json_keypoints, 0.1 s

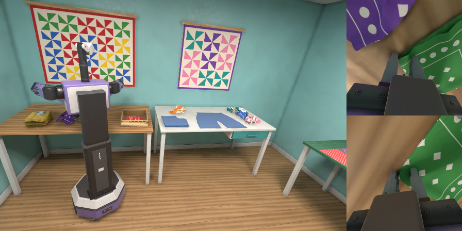R 321 -109 15, 11 4 -99, 95 30 12, 26. L 394 21 15, 4 -11 -99, 30 -95 12, 26. Base. Camera -1475 319 881, 69 -60 -39, -62 -78 9
{"right": {"points": [306.8, -113.6, 133.9, 298.6, -116.2, 12.0, 342.6, -102.5, 17.5]}, "left": {"points": [389.7, 33.6, 134.0, 401.0, -1.1, 17.5, 387.5, 42.3, 12.2]}, "base": [0.0, 0.0, 0.000]}

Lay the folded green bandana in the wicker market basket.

{"right": {"points": [309.4, -112.8, 131.1, 305.9, -114.6, 9.6, 343.2, -103.0, 14.7]}, "left": {"points": [394.0, 23.5, 133.4, 402.8, -3.8, 14.9, 389.8, 37.4, 12.3]}}
